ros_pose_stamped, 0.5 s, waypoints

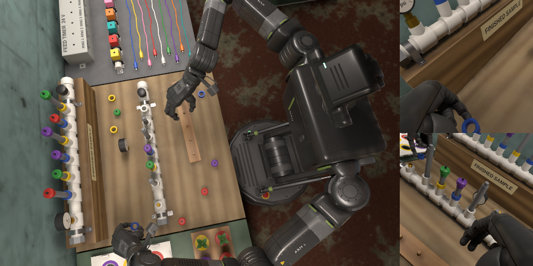R 455 -139 110, -6 24 -97, 97 25 0, 42, tips 15 18 124, 24 75 125, 6 75 125, -10 40 66, -21 39 59. L 686 209 56, -13 -26 -96, -90 44 0, 11, tips 15 -28 124, 16 -65 125, 6 -44 70, -10 -40 62, -21 -39 56. Base. Camera 464 193 991, -6 -27 -96, -98 19 0
right_pose: {position: {x: 0.4552, y: -0.1388, z: 0.1103}, orientation: {x: -0.607, y: -0.785, z: -0.076, w: 0.099}}
right_gripper: {position: 0.0422}
right_thumb: {thumb_x: 0.0154, thumb_y: 0.0180, thumb_z: 0.1241}
right_index: {index_x: 0.0238, index_y: 0.0753, index_z: 0.1255}
right_middle: {middle_x: 0.0063, middle_y: 0.0751, middle_z: 0.1249}
right_ring: {ring_x: -0.0098, ring_y: 0.0399, ring_z: 0.0659}
right_little: {little_x: -0.0210, little_y: 0.0394, little_z: 0.0595}
left_pose: {position: {x: 0.6861, y: 0.2087, z: 0.0557}, orientation: {x: 0.521, y: -0.841, z: 0.079, w: 0.126}}
left_gripper: {position: 0.0110}
left_thumb: {thumb_x: 0.0153, thumb_y: -0.0282, thumb_z: 0.1241}
left_index: {index_x: 0.0157, index_y: -0.0645, index_z: 0.1255}
left_middle: {middle_x: 0.0065, middle_y: -0.0437, middle_z: 0.0701}
left_ring: {ring_x: -0.0096, ring_y: -0.0404, ring_z: 0.0622}
left_little: {little_x: -0.0206, little_y: -0.0394, little_z: 0.0561}
base: {forward: 0.0000, left: 0.0000, turn_left: 0.000}

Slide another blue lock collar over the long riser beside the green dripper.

right_pose: {position: {x: 0.4552, y: -0.1380, z: 0.1107}, orientation: {x: -0.607, y: -0.785, z: -0.077, w: 0.099}}
right_thumb: {thumb_x: 0.0155, thumb_y: 0.0179, thumb_z: 0.1241}
right_index: {index_x: 0.0238, index_y: 0.0747, index_z: 0.1254}
right_middle: {middle_x: 0.0061, middle_y: 0.0746, middle_z: 0.1249}
right_ring: {ring_x: -0.0098, ring_y: 0.0399, ring_z: 0.0653}
right_little: {little_x: -0.0217, little_y: 0.0394, little_z: 0.0590}
left_pose: {position: {x: 0.6434, y: 0.1456, z: 0.1457}, orientation: {x: 0.640, y: -0.753, z: 0.099, w: 0.114}}
left_gripper: {position: 0.0000}
left_thumb: {thumb_x: 0.0159, thumb_y: -0.0389, thumb_z: 0.1215}
left_index: {index_x: 0.0170, index_y: -0.0541, index_z: 0.1227}
left_middle: {middle_x: 0.0065, middle_y: -0.0438, middle_z: 0.0652}
left_ring: {ring_x: -0.0095, ring_y: -0.0404, ring_z: 0.0577}
left_little: {little_x: -0.0210, little_y: -0.0405, little_z: 0.0529}
base: {forward: -0.0002, left: -0.0001, turn_left: 0.000}
